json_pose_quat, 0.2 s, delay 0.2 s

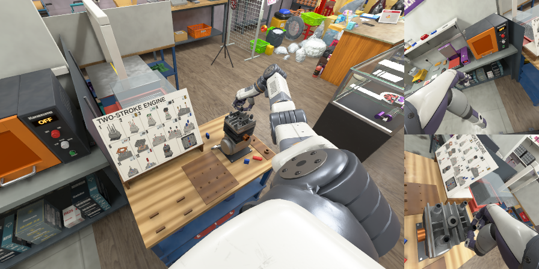R 475 -683 242, 0 0 -100, 84 54 0, 3, tips 18 33 107, 18 60 108, 6 44 74, -10 40 66, -22 39 60. L 395 466 514, 0 -17 -98, -100 -1 0, 96, tips 15 12 123, 21 -106 124, 4 -106 125, -13 -107 122, -28 -104 102. Base. Head -44 47. Camera 107 -56 818, 49 -48 -73, -70 -72 0
{"right": {"position": [0.475, -0.683, 0.242], "rotation": [0.000, -0.481, -0.877, -0.001], "gripper": 0.003, "thumb": [0.018, 0.033, 0.107], "index": [0.018, 0.060, 0.108], "middle": [0.006, 0.044, 0.074], "ring": [-0.010, 0.040, 0.066], "little": [-0.022, 0.039, 0.060]}, "left": {"position": [0.395, 0.466, 0.514], "rotation": [0.061, 0.706, -0.702, 0.062], "gripper": 0.096, "thumb": [0.015, 0.012, 0.123], "index": [0.021, -0.106, 0.124], "middle": [0.004, -0.106, 0.125], "ring": [-0.013, -0.107, 0.122], "little": [-0.028, -0.104, 0.102]}, "base": [0.000, 0.000, 0.000], "head": [-0.770, 0.819]}

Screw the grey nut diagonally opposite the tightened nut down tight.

{"right": {"position": [0.475, -0.684, 0.242], "rotation": [0.001, -0.686, -0.728, -0.001], "gripper": 0.000, "thumb": [0.020, 0.056, 0.092], "index": [0.023, 0.039, 0.093], "middle": [0.007, 0.044, 0.071], "ring": [-0.010, 0.040, 0.063], "little": [-0.021, 0.039, 0.057]}}
